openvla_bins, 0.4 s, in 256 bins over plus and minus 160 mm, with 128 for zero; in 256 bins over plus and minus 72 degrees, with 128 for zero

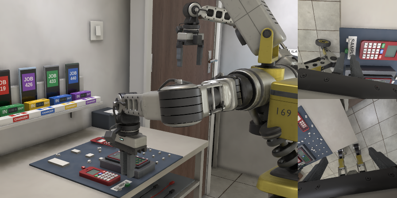R 166 -147 1374, -2 98 21, 73 -12 67, 110. L -63 216 999, -2 98 21, -71 -16 68, 16. Base. Camera 466, 2 -98 -20

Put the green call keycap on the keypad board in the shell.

128 128 128 128 128 128 255 128 137 126 128 123 127 38 128 128 128
